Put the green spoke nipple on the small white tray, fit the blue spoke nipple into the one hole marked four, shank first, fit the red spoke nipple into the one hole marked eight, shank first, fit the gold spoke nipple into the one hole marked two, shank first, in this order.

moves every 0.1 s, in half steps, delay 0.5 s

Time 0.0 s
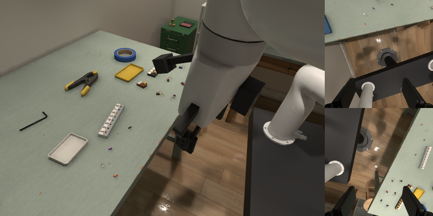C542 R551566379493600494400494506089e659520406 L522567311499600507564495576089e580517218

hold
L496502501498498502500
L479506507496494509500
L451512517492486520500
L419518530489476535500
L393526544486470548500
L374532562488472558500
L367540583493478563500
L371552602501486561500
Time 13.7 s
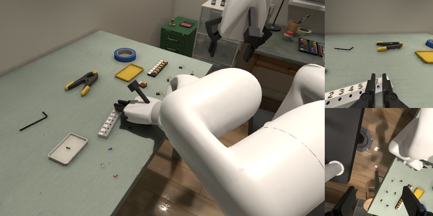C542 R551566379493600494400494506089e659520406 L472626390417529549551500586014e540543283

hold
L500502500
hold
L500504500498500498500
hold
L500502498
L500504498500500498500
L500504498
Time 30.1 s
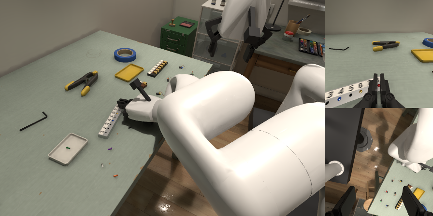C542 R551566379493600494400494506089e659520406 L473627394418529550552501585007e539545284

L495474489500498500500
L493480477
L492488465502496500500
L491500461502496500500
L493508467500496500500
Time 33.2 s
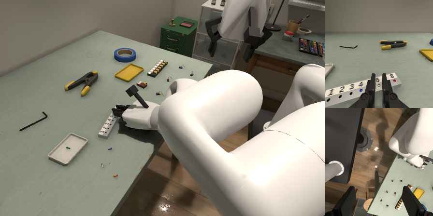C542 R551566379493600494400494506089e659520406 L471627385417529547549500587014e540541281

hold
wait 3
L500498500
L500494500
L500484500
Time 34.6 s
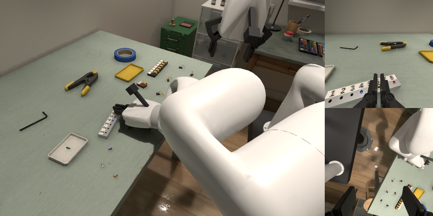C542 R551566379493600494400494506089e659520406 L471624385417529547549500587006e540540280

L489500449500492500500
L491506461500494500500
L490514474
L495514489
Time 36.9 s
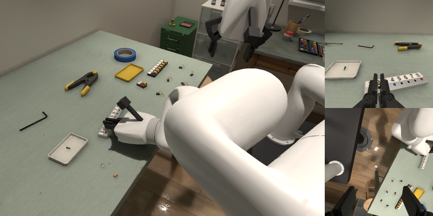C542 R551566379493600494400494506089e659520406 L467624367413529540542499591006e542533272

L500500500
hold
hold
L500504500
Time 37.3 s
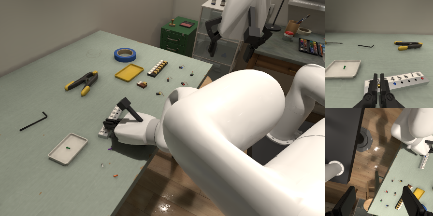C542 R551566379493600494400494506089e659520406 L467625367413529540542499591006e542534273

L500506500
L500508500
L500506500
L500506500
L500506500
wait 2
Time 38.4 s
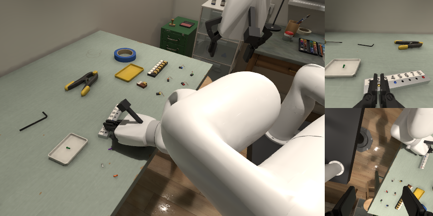C542 R551566379493600494400494506089e659520406 L467627367413529540542499591006e541534273

hold
L500496498
L500486498
L502470500500500498500
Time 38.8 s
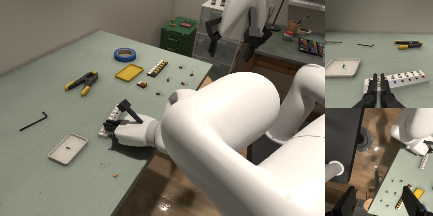C542 R551566379493600494400494506089e659520406 L467627367413529540542499591012e541535274

L507454505499500494500
L517452502494502489500
L525458503490502482500
L535464502486502474500
L544468507485502469500
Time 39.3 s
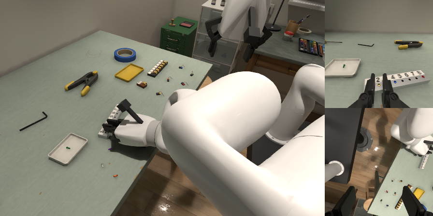C542 R551566379493600494400494506089e659520406 L467626366413529540542499591016e542534273

L548470506485504469500
L546472506485504469500
L542474505485504470500
L536476506488504474500
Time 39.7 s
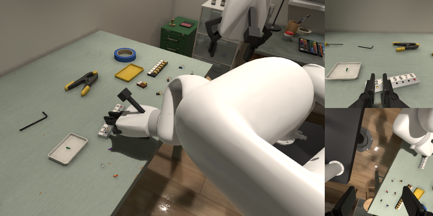C542 R551566379493600494400494506089e659520406 L471617367417539539542500591016e547528267

L531480503491504477500
L525486503492502483500
L518490500493500487500
L515494503494502491500
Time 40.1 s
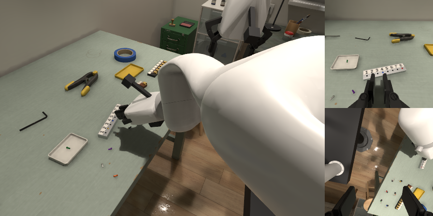C542 R551566379493600494400494506089e659520406 L480611368428559536544500590016e551524263

L510496500496502493500
L504496499
L502498500500500498500
hold
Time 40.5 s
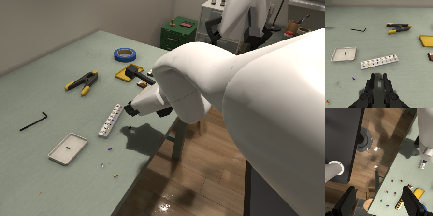C542 R551566379493600494400494506089e659520406 L485607368437570533546500589016e553522261

hold
hold
hold
hold
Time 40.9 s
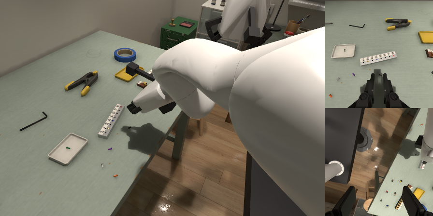C542 R551566379493600494400494506089e659520406 L488606368441574531547500588016e554522260

hold
hold
hold
hold
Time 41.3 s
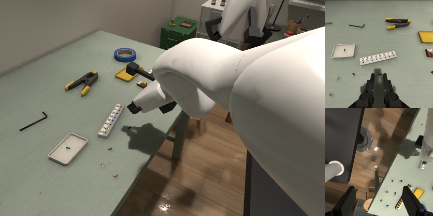C542 R551566379493600494400494506089e659520406 L488606369441574531547500588016e554522260

hold
hold
hold
hold
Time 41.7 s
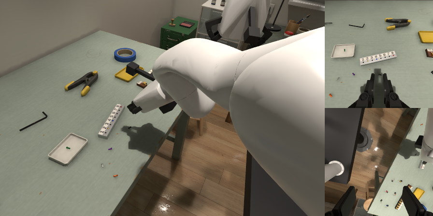C542 R551566379493600494400494506089e659520406 L488606369441574531547500588016e554522260

done
